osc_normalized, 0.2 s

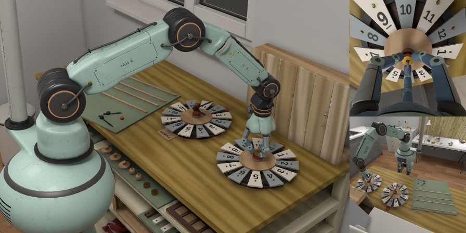R 581 -201 63, 0 0 -100, 63 -78 0, 21, tips 0 -18 146, 16 9 146, -16 10 145. Base. Camera -432 -1060 974, 52 68 -51, 79 -61 0

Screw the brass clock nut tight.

[-0.001, -0.004, -0.004, 0.000, 0.002, -0.655, 0.91, 0.000, 0.000, 0.000, 0.000, 0.000, 0.000, 0.000, 0.000, 0.000, 0.000, 0.000, 0.000]
